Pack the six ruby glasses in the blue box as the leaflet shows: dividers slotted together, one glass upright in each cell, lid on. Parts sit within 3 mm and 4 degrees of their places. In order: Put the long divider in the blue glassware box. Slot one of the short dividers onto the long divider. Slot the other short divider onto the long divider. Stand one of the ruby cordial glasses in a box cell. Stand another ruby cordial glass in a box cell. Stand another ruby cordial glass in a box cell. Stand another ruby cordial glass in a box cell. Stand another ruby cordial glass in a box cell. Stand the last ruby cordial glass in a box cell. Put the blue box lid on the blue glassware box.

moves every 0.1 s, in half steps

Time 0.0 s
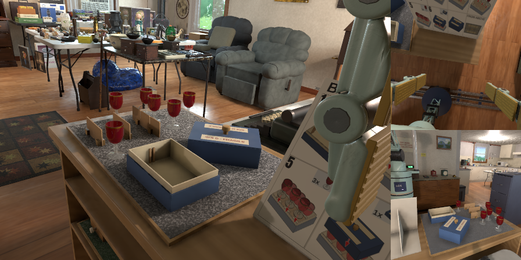C523 R533521259500600500566500425176e464344232

hold
B500502500
B500507500
B500514500
B500522500
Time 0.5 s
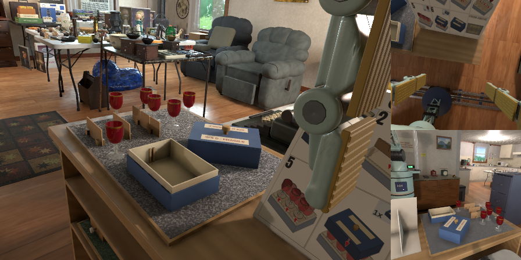C523 R530521262500600500566500425176e462344234

B501529499
B501536499
B500542499
B500547499
B501552499
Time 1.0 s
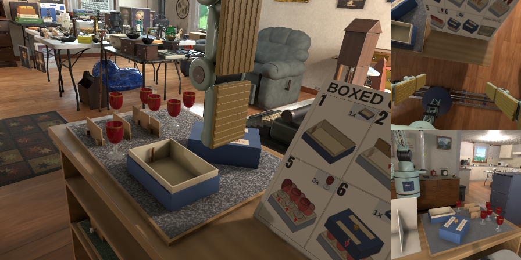C523 R517521277500600500566500425176e450344248

B501557499
B500561499
B500565499
B501567499
B501569499
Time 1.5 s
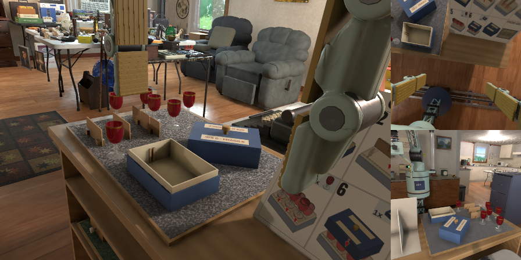C523 R495521302500600500566500424176e429344273

B500570499
B500571499
B500570499
B500569499
B500567499
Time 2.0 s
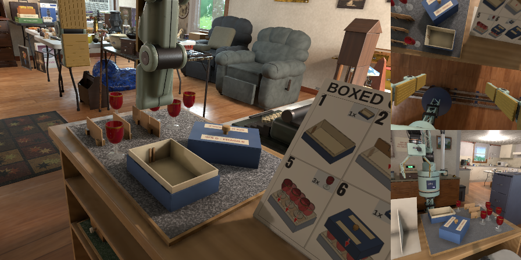C523 R472521329500600500565500424176e405344301

B500564499
B500561499
B500556499
B500552499
B500546499
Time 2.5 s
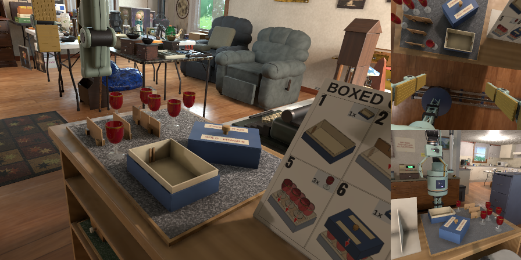C523 R452521352500600500565500424176e384344324

B500541499
B500534499
B500528500
B500521500
B500514500
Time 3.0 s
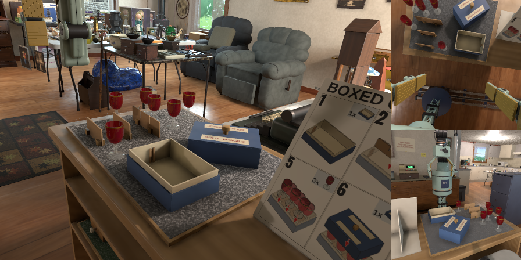C523 R442521363500600500565500424176e373344337

hold
hold
hold
hold
hold
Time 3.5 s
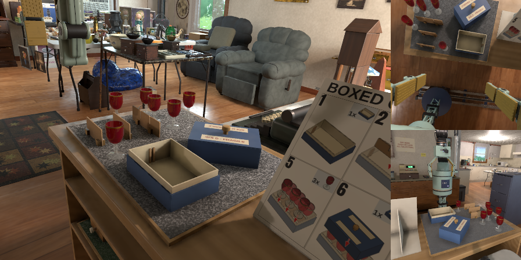C523 R442521363500600500565500424176e373344338

R505500515500498500460
R509500535500496500460
R518500564500488500460
R524500583500478500460
R525500590500468500460
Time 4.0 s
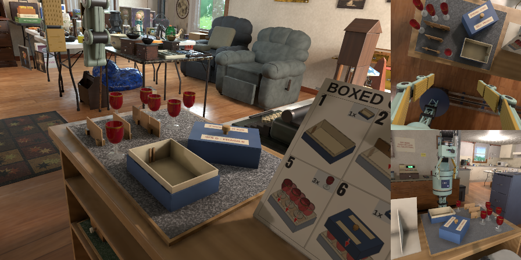C523 R446520378500600499573500432130e374347344

R522502587500464500460
R524502583502462499460
R522502584504462499460
R522504584504462499460
R524506583503462497460
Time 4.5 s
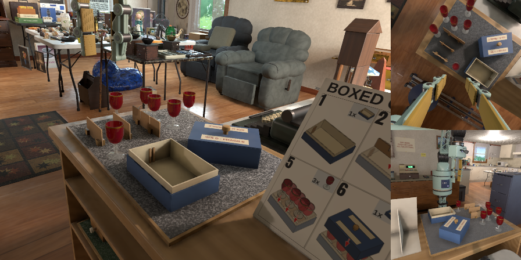C523 R452521400500600499592500461058e378354357

R524510583502462499460
R524512583503464500469
R523518581504464499500
R523522581503462497500
R521528580503462497500
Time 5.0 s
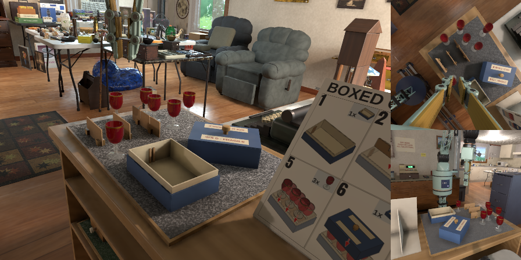C523 R458525422499600498600501495020e383364370

R521534577503462497500
R522542571504462499500
R519548568504464499500
R518556564503464497500
R516562558503462497500
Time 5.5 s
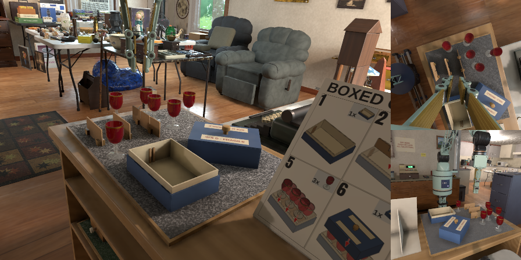C523 R463537440499600498596501529020e390378383

R513570549503462497500
R514576541503464497500
R511582531503464497500
R507586523503466497500
R505582515504474499500
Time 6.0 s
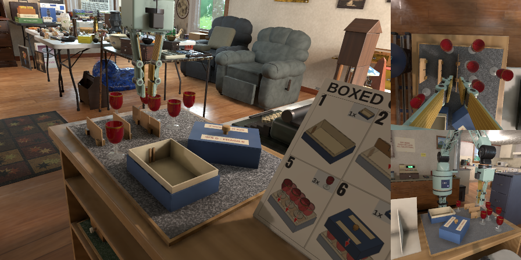C523 R466558449499600498581502559020e396395394

R502570506503484497500
R502550499503494497500
R500532500
hold
R500504500
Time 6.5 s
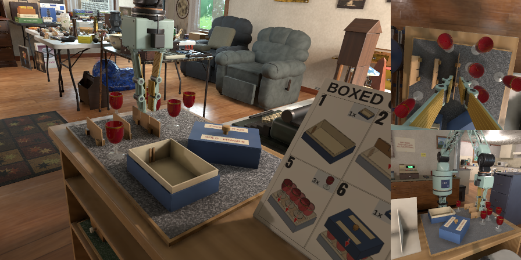C523 R466568450500600499578501562020e400402396

R500498500502500499500
hold
R499502498
R498510501
R497522503
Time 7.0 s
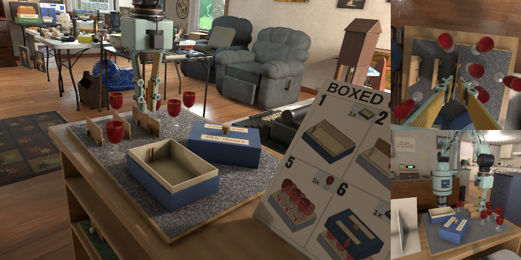C523 R466569450500600500578500562020e400402396

R500536503
R500544500
R500540500
R499526498
R500510500
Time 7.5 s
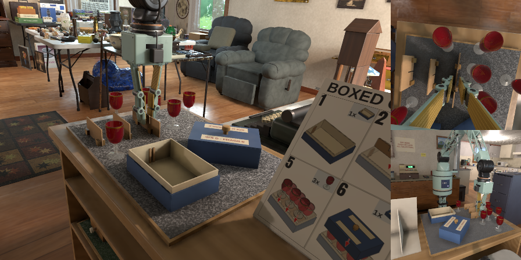C523 R466578450500600500578500562020e402408399

hold
hold
R500498500500500500480
hold
R500500500
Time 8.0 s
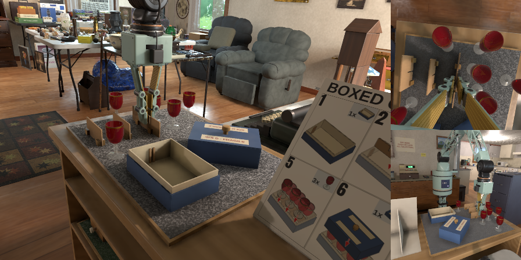C523 R466578450500600500578500562003e402408399

hold
hold
hold
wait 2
R500484500
R500464497
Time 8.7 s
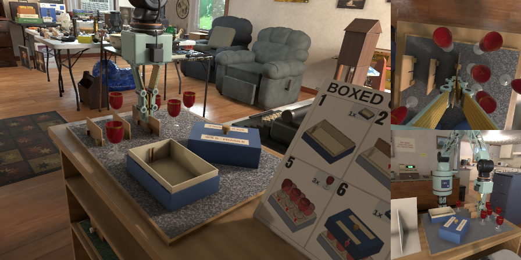C523 R466576450500600500578500562001e402408398

R505440485
R512432465
R523440435
R532454412
R540472399
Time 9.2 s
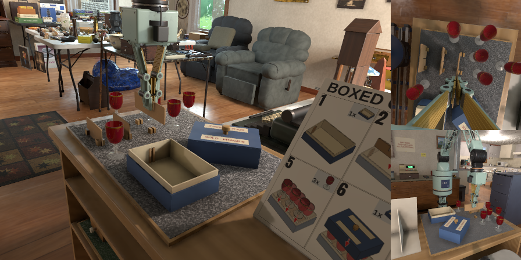C523 R471561435501600501578499563001e401395388

R539482395
R539490395
R537496394
R539500395
R539500395
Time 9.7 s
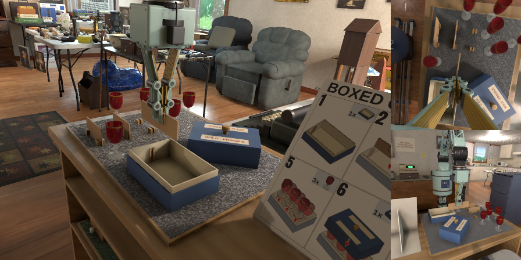C523 R481560407500600501578500563001e408390371

R539500395
R539498398
R535500406
R528500420
R521506445
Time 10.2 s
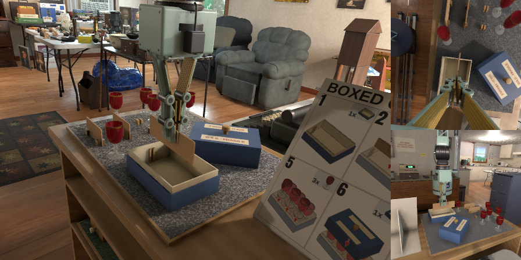C523 R490560383500600501578500562001e414389355

R512510468
R505514488
R500514497
R500510500
R500508500
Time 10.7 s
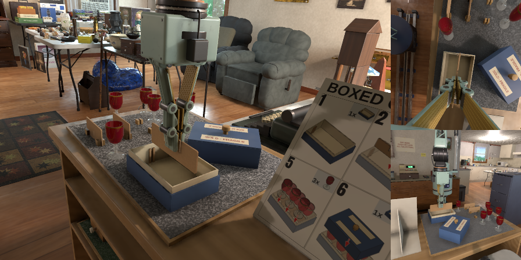C523 R491563380500600500578500562001e416391353

hold
hold
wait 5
R498500501
R498500504
R498504504
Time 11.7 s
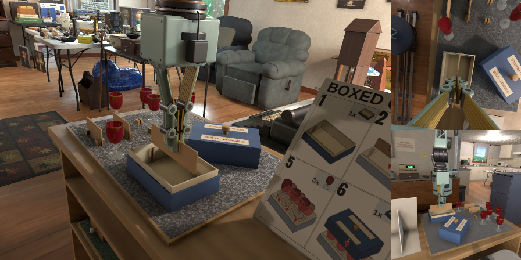C523 R491563381500600500578500562001e417391353

R498510501
R500516500
R500516500
R500510500
hold
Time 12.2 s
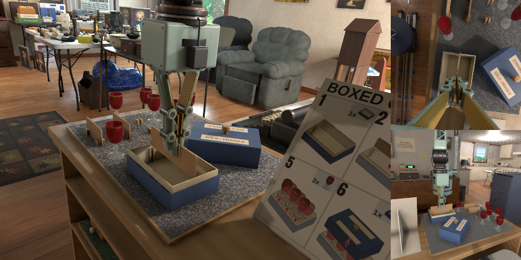C523 R491565381499600501578500562001e418393353

R500506500
hold
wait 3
R500500500
hold
hold
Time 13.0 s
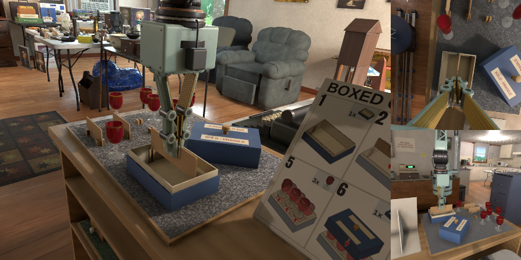C523 R491566381500600500578500562001e418393354

hold
R499502498502500499500
R500506497
R502508499
R501506502
R500504500
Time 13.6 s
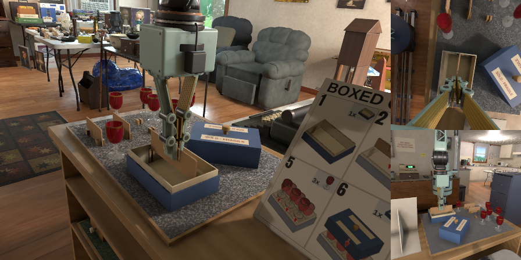C523 R491568381500600500578499562001e418394354

hold
hold
hold
hold
R501508502
R500518500
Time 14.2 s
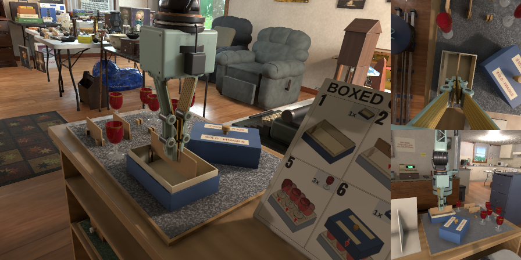C523 R491569381500600500578499562001e418394354

R500530500
R500534500
R500530500
R500524500
R500514500
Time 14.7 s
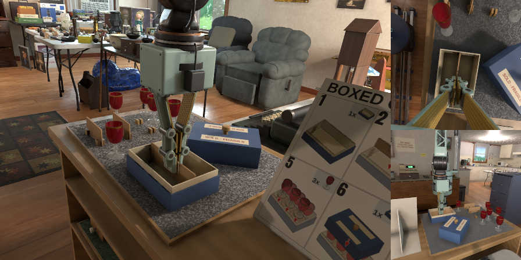C523 R491576381500600500578500562001e421399355

R500510500
hold
hold
hold
R500500500501500502514
hold
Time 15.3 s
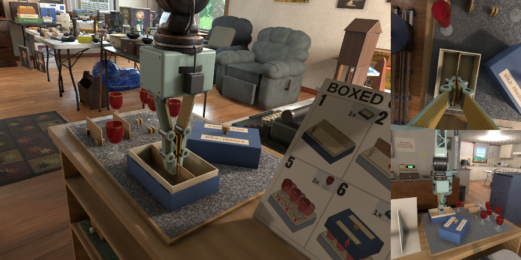C523 R491577381500600501578499562001e422400355

R500502500500500500500
hold
hold
hold
R500490500
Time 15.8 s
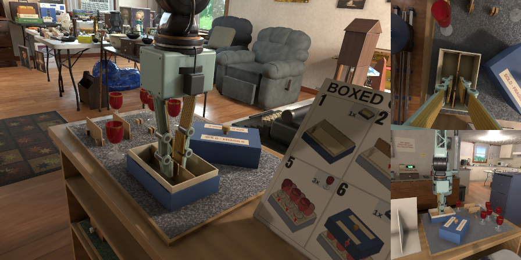C523 R491577381500600501578499562020e422400355

R500476500
R498458501
R497446505
R483448523
R464464550
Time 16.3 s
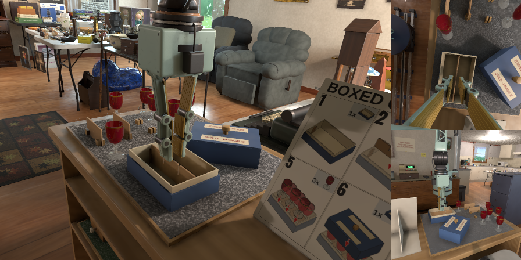C523 R489567382501600501578499562020e417392355

R448482574
R439494582
R436498588
R435500590
R435500590
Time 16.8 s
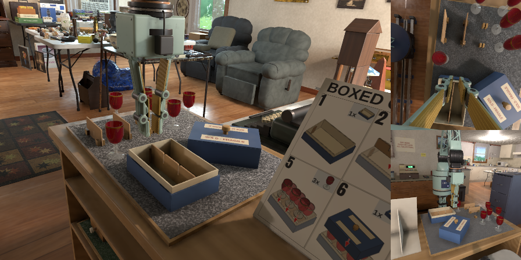C523 R474564404501600500578499562020e407388369

R435500590
R434500589
R436504588
R437504586
R437504586500500503500
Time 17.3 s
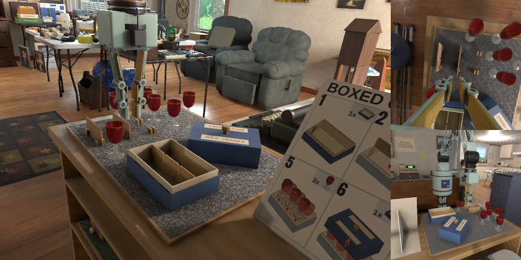C523 R457565427501600500578499562020e397387385

R442506579
R450508567
R464512547
R481514527
R494512511
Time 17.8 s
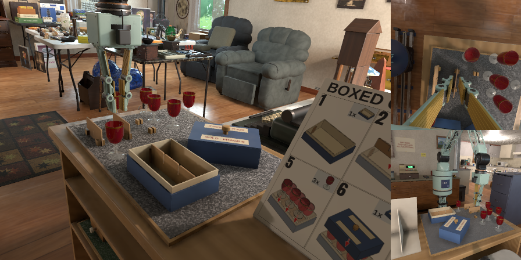C523 R446567443501600499578500562020e390390396

hold
R502500499
hold
hold
hold
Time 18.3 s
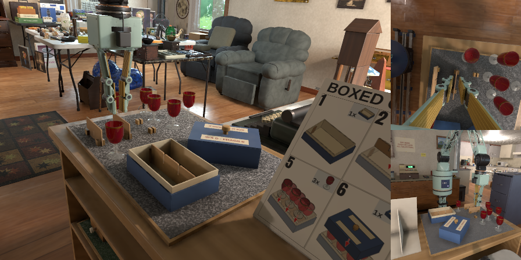C523 R446568443500600500578500562020e391390396

R500510500
R500522500
R500538500
R500544500
R500536500
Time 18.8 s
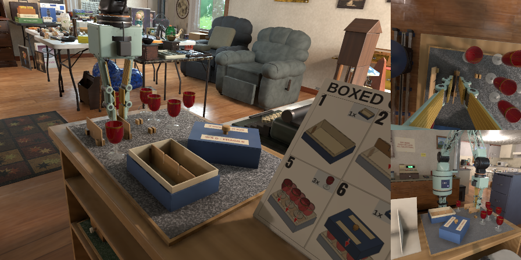C523 R446573443500600499578501562020e393395398

R500522500
R500510500
hold
hold
R500498500502500499480
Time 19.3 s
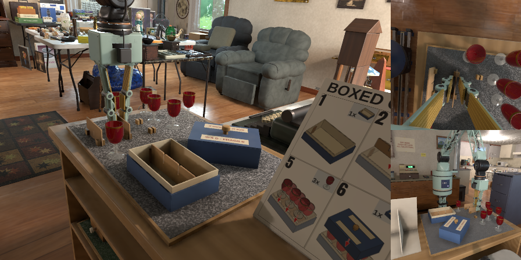C523 R446578443500600500578500562020e394397398

R500500500
hold
hold
hold
hold
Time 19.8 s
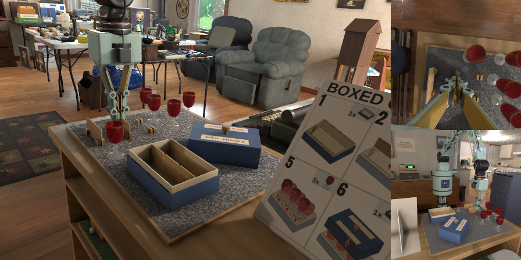C523 R446578443500600500578500562002e394397398

hold
hold
R500484500
R502464499
R508436491500508500500
R516424481498518501500
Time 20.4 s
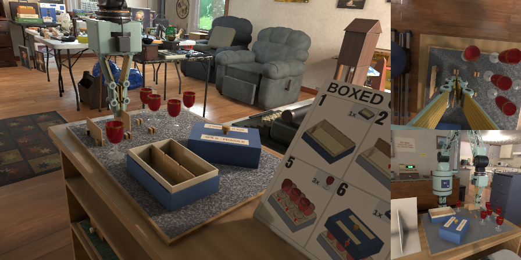C523 R447569442501600501581498559001e392391396

R523432469498528504500
R533452461500534503500
R540474455498538501500
R542480451498540501500
R543488449498538501500
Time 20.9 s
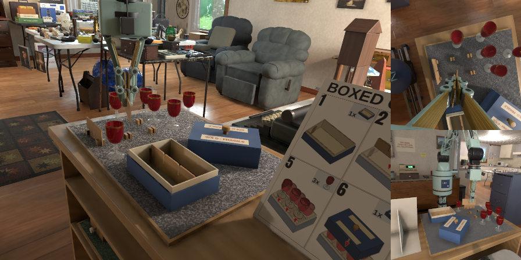C523 R456558430500600501595500530001e394384385

R545494448499538498500
R545498448499538498500
R542498448499538498500
R544500446499538498500
R542500448499538498500
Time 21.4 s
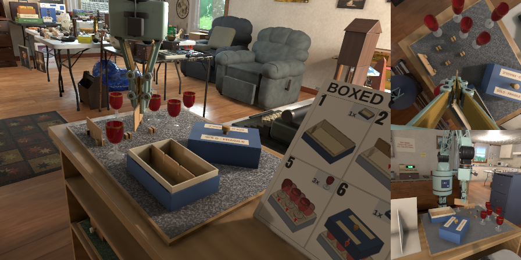C523 R468558417500600501600500495001e401385376

R544500446499538498500
R543500449499538498500
R545502448499538498500
R545502448499538498500
R545502448499538498500
